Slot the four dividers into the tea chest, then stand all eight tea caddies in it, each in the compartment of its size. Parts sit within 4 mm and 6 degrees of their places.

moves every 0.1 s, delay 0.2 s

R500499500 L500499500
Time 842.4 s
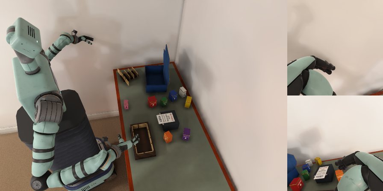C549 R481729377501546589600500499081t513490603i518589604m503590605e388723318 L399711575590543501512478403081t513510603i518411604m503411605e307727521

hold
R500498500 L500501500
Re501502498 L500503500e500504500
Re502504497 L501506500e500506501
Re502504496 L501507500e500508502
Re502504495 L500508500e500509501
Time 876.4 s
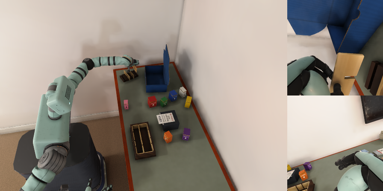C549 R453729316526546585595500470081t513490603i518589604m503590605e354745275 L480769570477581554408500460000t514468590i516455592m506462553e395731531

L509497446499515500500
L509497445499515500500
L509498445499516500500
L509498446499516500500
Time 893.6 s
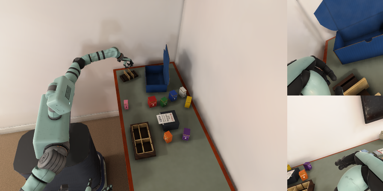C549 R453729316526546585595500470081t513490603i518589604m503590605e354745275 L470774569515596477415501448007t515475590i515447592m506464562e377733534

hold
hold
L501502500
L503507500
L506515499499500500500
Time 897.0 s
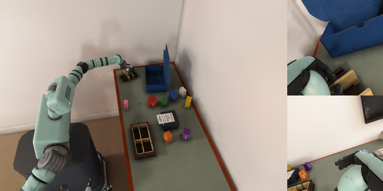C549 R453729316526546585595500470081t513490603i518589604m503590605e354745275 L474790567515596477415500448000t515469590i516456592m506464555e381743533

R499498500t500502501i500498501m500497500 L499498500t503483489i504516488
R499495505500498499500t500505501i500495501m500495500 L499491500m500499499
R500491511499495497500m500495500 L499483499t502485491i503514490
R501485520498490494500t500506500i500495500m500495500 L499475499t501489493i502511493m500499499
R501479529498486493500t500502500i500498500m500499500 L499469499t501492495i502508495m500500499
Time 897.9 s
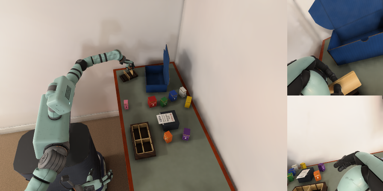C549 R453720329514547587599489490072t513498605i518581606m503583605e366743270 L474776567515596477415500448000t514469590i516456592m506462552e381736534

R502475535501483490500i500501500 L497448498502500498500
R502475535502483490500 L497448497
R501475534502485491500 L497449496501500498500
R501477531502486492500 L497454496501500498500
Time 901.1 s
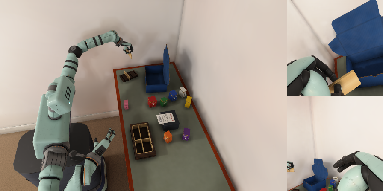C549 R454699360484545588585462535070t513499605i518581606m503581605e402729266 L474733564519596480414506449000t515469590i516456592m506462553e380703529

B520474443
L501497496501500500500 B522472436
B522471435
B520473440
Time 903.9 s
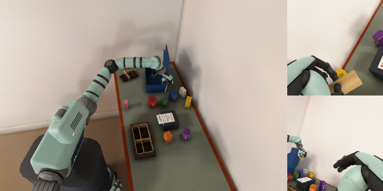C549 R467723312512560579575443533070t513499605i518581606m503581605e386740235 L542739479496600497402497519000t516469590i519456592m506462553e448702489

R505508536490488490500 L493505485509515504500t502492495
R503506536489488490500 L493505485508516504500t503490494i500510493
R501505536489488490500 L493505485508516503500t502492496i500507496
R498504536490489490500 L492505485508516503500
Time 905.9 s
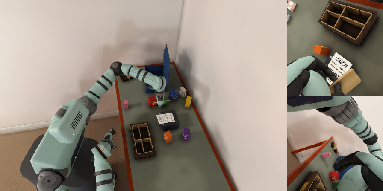C549 R461740376537590525475484596070t513499605i518581606m503581605e461721272 L529752453513583555490446584000t516469590i516456592m506462553e458701481

R493504508494495492500 L493502490506517504500
R495501504496497495500 L492502490506517504500e506497493
L492502491505517504500
L493501491505517504500
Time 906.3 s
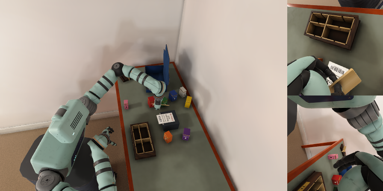C549 R458743381547586518465499594070t513499605i518581606m503581605e465715282 L526753449523578558515439578000t516469590i516456592m506462553e460701480

R499499499 L493501491505517504500
L493501491505517504500
L493502491505517504500
L493502492505517504500
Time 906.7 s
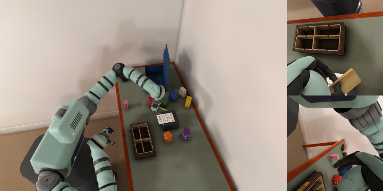C549 R458743381548586518465500594070t513499605i518581606m503581605e465714283 L524755445533576556538435566000t516469590i516456592m506462553e462700478

L492501492505517504500
L492501492505517504500
L493501492505517505500
L493501492505517505500
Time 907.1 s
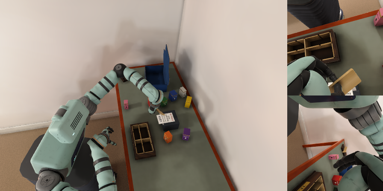C549 R458743381548586518465500594070t513499605i518581606m503581605e465714283 L521756441543574552557433547000t516469590i516456592m506462553e464700476

L493501492505517505500
L493501492505517505500
L493501492504517505500e505498493
L493501492504517505500
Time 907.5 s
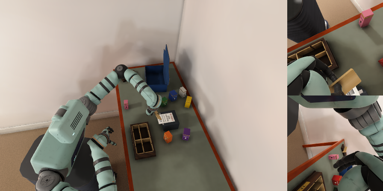C549 R458743381548586518465500594070t513499605i518581606m503581605e465714283 L519757438550574545572436525000t516469590i516456592m506462553e466700474

L493501492505517505500
L493501492505517505500
L492501493504516506500
L492501493504516506500
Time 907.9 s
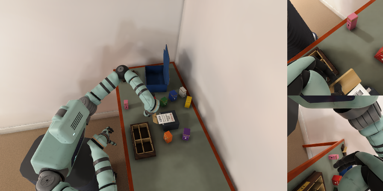C549 R458743381548586518465500594070t513499605i518581606m503581605e465714283 L517759434555575536581441500000t516469590i516456592m506462553e467699472

L493501493505517506500
L493501493505517506500
L493501493504516506500
L492502493504516506500
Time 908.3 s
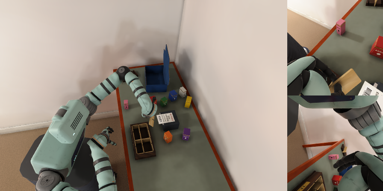C549 R458743381548586518465500594070t513499605i518581606m503581605e465714283 L514760431556579526583450475000t516469590i516456592m506462553e469700470

L492502494505517506500
L492501494505517507500
L493501494505516507500
L493501493505516507500
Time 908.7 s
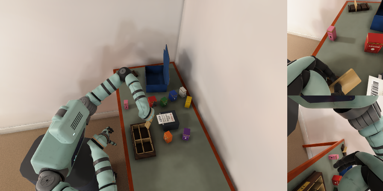C549 R458743381548586518465500594070t513499605i518581606m503581605e465714283 L511762428554582518577460450000t516469590i516456592m506462553e471700468

L492501493504516507500
L492501494504516507500
L492501495505516507500
L492502495505516507500
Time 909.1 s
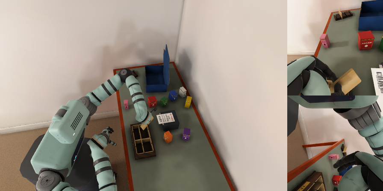C549 R458743381548586518465500594070t513499605i518581606m503581605e465714283 L508763425548587511566473430000t516469590i516456592m506462553e473700466

L492502494505516507500
L492502495505516507500
L491503495505516507500
L491503495505515508500t501492496i502508494
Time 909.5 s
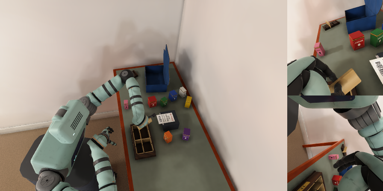C549 R458743381548586518465500594070t513499605i518581606m503581605e465714283 L504765423540591507548485414000t516469590i516456592m506462553e474701463

L492504495506515508500e505498490
L493509496505514507500e505499490
L494517497503510505500
L496520498502506503500
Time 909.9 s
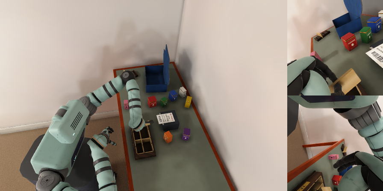C549 R458743381548586518465500594070t513499605i518581606m503581605e465714283 L501768421530595506527497404000t516469590i516456592m506462553e476701460

L498515499
L498508500
hold
hold
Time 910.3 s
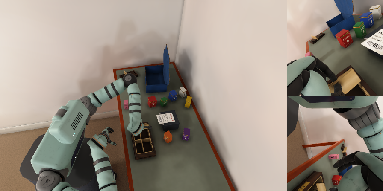C549 R458743381548586518465500594070t513499605i518581606m503581605e465714283 L500775420527596506520501402000t516469590i516456592m506462553e479705458

L499498500
hold
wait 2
R498498500
R497497500
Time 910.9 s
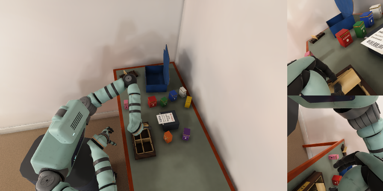C549 R458743381548586518465500594070t513499605i518581606m503581605e465714283 L500776420527596506520501402000t516469590i516456592m506462553e479706458

hold
hold
hold
L499498498502501502500
L499497497504503504500
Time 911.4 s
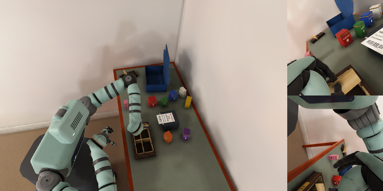C549 R458742381548586518465500594070t513499605i518581606m503581605e465714284 L500776420527596506520501402000t516469590i516456592m506462553e479706459

L498498497504502502500
L498501499502501499500
L498502500501500498500
L497502500500500497500
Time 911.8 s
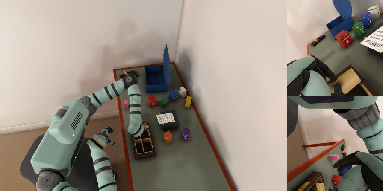C549 R458742381548586518465500594070t513499605i518581606m503581605e465714284 L499776419524597510517506402000t516469590i516456592m506462553e480705456

L496501499500500497500
L496501499501500498500
L497501499
L498501499500500501500
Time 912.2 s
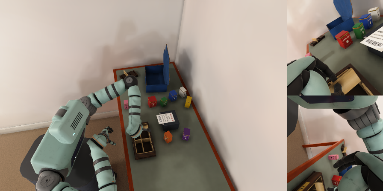C549 R458742381548586518465500594070t513499605i518581606m503581605e465714284 L499777419527596510517506402000t516469590i516456592m506462553e480705455

L499502500499500503500t500491496i502509494
L500502500499500504500t500492496
L500503500499500504500t500490495i502510493
L501504500499500505500t501488494i503512492
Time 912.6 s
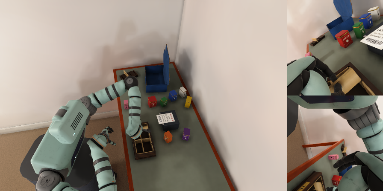C549 R458742381548586518465500594070t513499605i518581606m503581605e465714284 L499778419526596510517506402000t516470590i516456592m506462553e481706455

L500503500499500504500t501486492i503514490
L500501500499500502500t501485491i503514489
Lt500490495i502510493m500500499
L499498500t500493496i502508495
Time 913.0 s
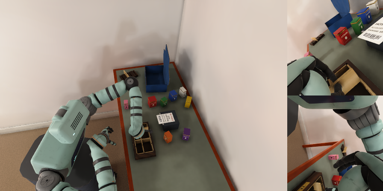C549 R458742381548586518465500594070t513499605i518581606m503581605e465714284 L499781419520598509517506402000t516469590i516456592m506462553e481709456

hold
L499499500
L499503500t500492496
L499507499
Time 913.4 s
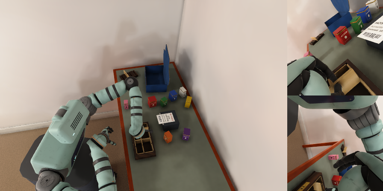C549 R458742381548586518465500594070t513499605i518581606m503581605e465714284 L499781420519598509517505402000t515470590i516456592m506462552e481709456

L499509499
L499509500500500501500
L499508500m500500501
L499507499500501500500
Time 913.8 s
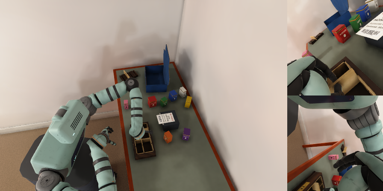C549 R458742381548586518465500594070t513499605i518581606m503581605e465714284 L499784419519598509517506402000t515470590i516456592m506462552e482711456

L499504499
L499502500500500500500t500495498i501505497
Lt500499499i500501499
L499499499t500501500i500499500
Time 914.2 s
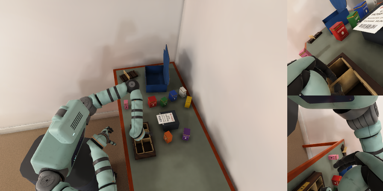C549 R458742381548586518465500594070t513499605i518581606m503581605e465714284 L499788420518598508516506401000t515470590i516456592m506462553e483714455

Lt500502500i500499500
Lt500503500i500498500m500500499
Lt500503500i500498500
Lt500505500i499492499m500501502
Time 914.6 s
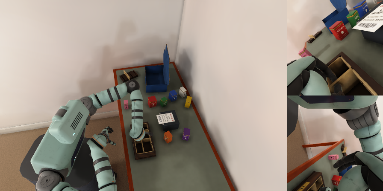C549 R458742381548586518465500594070t513499605i518581606m503581605e465714284 L499788419518598509516506401000t515471590i516455592m506462553e483715455

Lt500502500i499494499m500501505
Lm500500506
Lt500499500m500500505
Lm500500505
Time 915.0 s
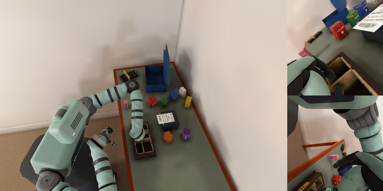C549 R458742381548586518465500594070t513499605i518581606m503581605e465714284 L499788419518598509516506401007t515475590i515448592m506463555e483715455

hold
hold
Lm500500501
hold
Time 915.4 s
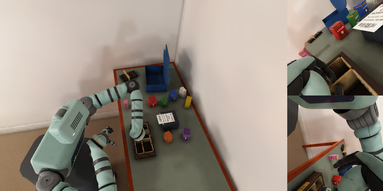C549 R458742381548586518465500594070t513499605i518581606m503581605e465714284 L499788419518598509516506401006t515474590i515447591m506463561e483715455

hold
L499494500
L499487500
L499475500
L500466499499498499500
L502466497497494495500
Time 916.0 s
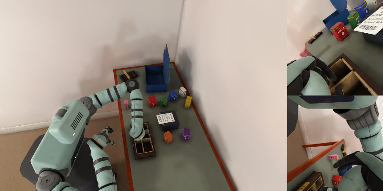C549 R458742381548586518465500594070t513499605i518581606m503581605e465714284 L499786419518598509516506401006t515474590i515447591m506463562e482713456

L504471496495490492500
L505478496494487490500
L506483496493486490500
L505485497493486491500
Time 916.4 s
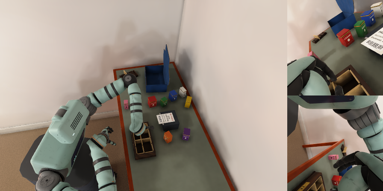C549 R457742381548586518465500594070t513499605i518581606m503581605e465714284 L501772418524597506525500403006t515474590i515447591m506463562e478703457

L505486498493486491500
L504486498494486490500
L504486499494486490500
L504487500493486491500
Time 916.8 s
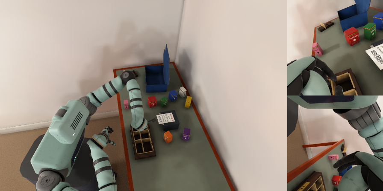C549 R458742381548586518465500594070t513499605i518581606m503581605e465714284 L504766417537593502544484411006t515474590i515447591m506463562e476699459

L505488501493486492500
L505489502494485492500
L504491503494485493500
L503492503494485493500
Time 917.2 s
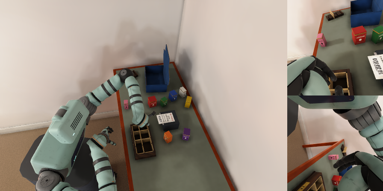C549 R458742381548586518465500594070t513499605i518581606m503581605e465714284 L507760417550587503559469425006t515474590i515447591m506463562e473697461

L504493504494485493500
L504494506494485493500
L503495507494484493500
L503495507494484493500
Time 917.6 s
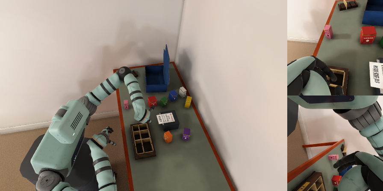C549 R458742381548586518465500594070t513499605i518581606m503581605e465714284 L509757419558581508570455444006t515474590i515447591m506463562e471696464

L503496508494484494500
L503497509495484495500
L503497510495484494500
L503497510495484494500
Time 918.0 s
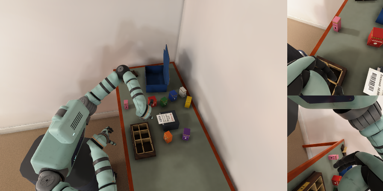C549 R458742381548586518465500594070t513499605i518581606m503581605e465714284 L512756423563576515576444468006t515474590i515447591m506463562e468696468

L502498511495484495500
L502499512496484495500
L502499512496483495500
L501498512496483495500
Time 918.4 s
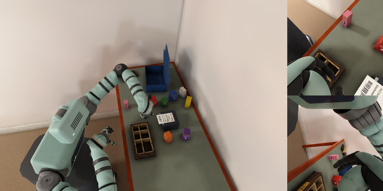C549 R458742381548586518465500594070t513499605i518581606m503581605e465714284 L513755428564573525576436492006t515474590i515447591m506463562e465697472

L501498513496484495500
L501499514496483495500
L500500515497483495500
L500499515497483495500
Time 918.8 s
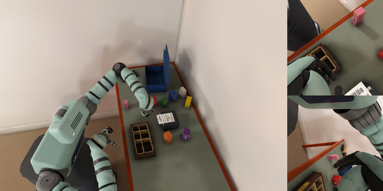C549 R458742381548586518465500594070t513499605i518581606m503581605e465714284 L515755434561570537570430515006t515474590i515447591m506463562e462698476

L500499515497483495500
L499499515497483495500
L499499515497483495500
L499499516498483496500
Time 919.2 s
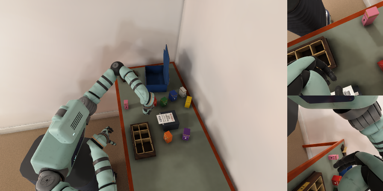C549 R458742381548586518465500594070t513499605i518581606m503581605e465714284 L515756442555567549558427536006t515474590i515447591m506463562e459699480

L499499516498483496500
L498499516498483495500
L497499516499483495500
L497499517499483495500
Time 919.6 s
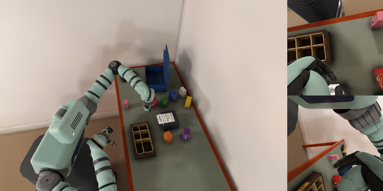C549 R458742381548586518465500594070t513499605i518581606m503581605e465714283 L515756450545566560540425553006t515474590i515447591m506463562e455700484

L498498517498483495500
L498498516499483494500
L497498516499483494500
L497498516499483495500
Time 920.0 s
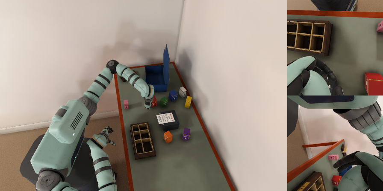C549 R458742381548586518465500594070t513499605i518581606m503581605e465714283 L514756458533565569519424563006t515474590i515447591m506463562e450702487

L497498515499483495500
L497498515499483494500
L496498515500483493500
L496498515500483493500
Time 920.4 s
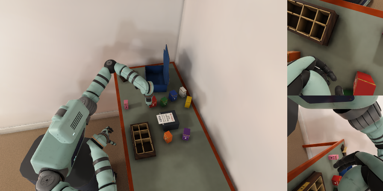C549 R458742381548586518465500594070t513499605i518581606m503581605e465714283 L512756466519564574495425566006t515474590i515447591m506463562e447703490

L497498515499483494500
L497498515500484494500
L497498515500484493500
L497498514500484493500
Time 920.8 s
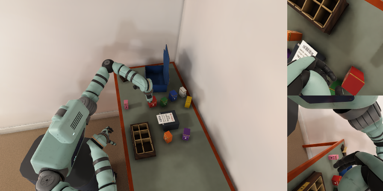C549 R458742381548586518465500594070t513499605i518581606m503581605e465714283 L511756473505564577471427562006t515474590i515447591m506463562e443704492

L497498514500484493500
L497498514500484492500
L497499514500484492500
L497500514500484492500
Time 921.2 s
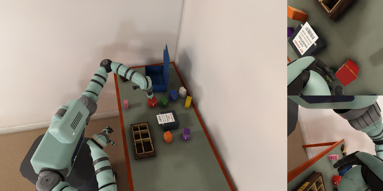C549 R458742381548586518465500594070t513499605i518581606m503581605e465714283 L510757480492564576449432552006t515474590i515447591m506463562e439705494

L498500514500484492500
L498501514500484492500
L497502514500484491500
L497502515500484491500
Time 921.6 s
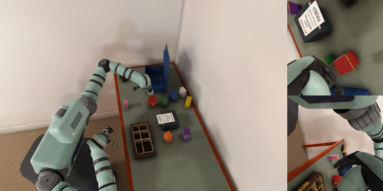C549 R458742381548586518465500594070t513499605i518581606m503581605e465714283 L509757486481566573429440537006t515474590i515447591m506463562e436707495

L497503516500485491500
L497504516500485490500
L497505517500485490500
L496507518501485490500
